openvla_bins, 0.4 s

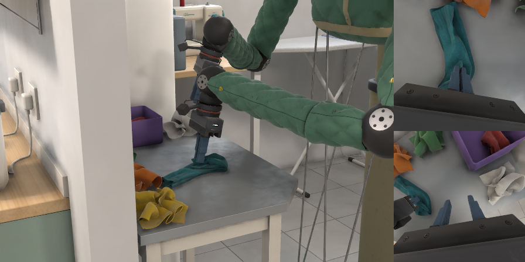R -3 -99 1686, -32 92 22, -18 -28 94, 40. L 7 72 1533, -18 96 21, -40 -26 88, 4. Base. Camera 560, -2 -96 -30

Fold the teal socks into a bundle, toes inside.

128 128 128 128 128 128 92 130 130 129 128 121 125 25 128 128 128
